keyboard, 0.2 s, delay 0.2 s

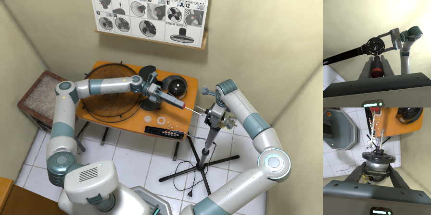R 230 1275 563, 2 100 -1, 51 0 86, 81. L 59 1276 629, 87 -3 -49, -10 -99 -13, 30. Base. Camera 2259, -3 90 44, 100 3 0

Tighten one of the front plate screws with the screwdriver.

R> x10 L> d5 r1 s3 k4 j2 x10
